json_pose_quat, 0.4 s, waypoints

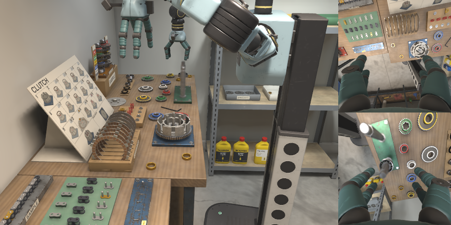R 425 -311 196, 0 0 -100, 100 -6 0, 81, tips 19 -48 131, 19 49 131, -19 48 131, -19 -48 131. L 403 379 387, 0 0 -100, 0 -100 0, 112, tips 19 66 131, 19 -66 131, -19 -66 131, -19 66 131. Base. Camera 140 1147 561, 20 -89 -42, -98 -22 0
{"right": {"position": [0.425, -0.311, 0.196], "rotation": [0.002, -0.729, -0.684, -0.001], "gripper": 0.081, "thumb": [0.019, -0.048, 0.131], "index": [0.019, 0.049, 0.131], "middle": [-0.019, 0.048, 0.131], "ring": [-0.019, -0.048, 0.131]}, "left": {"position": [0.403, 0.379, 0.387], "rotation": [0.001, -1.000, 0.000, 0.000], "gripper": 0.112, "thumb": [0.019, 0.066, 0.131], "index": [0.019, -0.066, 0.131], "middle": [-0.019, -0.066, 0.131], "ring": [-0.019, 0.066, 0.131]}, "base": [0.000, 0.000, 0.000]}

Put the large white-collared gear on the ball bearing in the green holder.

{"right": {"position": [0.559, -0.304, 0.094], "rotation": [0.001, -0.729, -0.684, -0.002], "thumb": [0.019, -0.049, 0.131], "middle": [-0.019, 0.049, 0.131], "ring": [-0.019, -0.049, 0.131]}, "left": {"position": [0.404, 0.379, 0.387], "rotation": [0.001, -1.000, 0.000, 0.001]}}
